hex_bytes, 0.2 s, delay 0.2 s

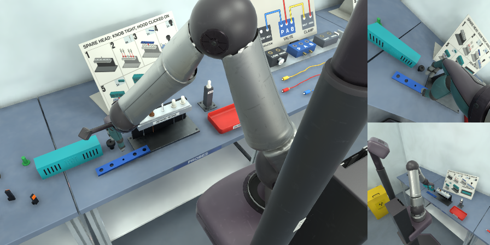R -199 686 596, 3 100 2, -50 0 86, 40, tips 15 19 125, 24 74 126, 6 75 125, -10 40 66, -21 39 59. Base. Camera 1657, 1 71 70, 100 -1 0

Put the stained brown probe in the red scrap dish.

6958767097FB80C806946800800800800800800800800800800800800800800800800800800
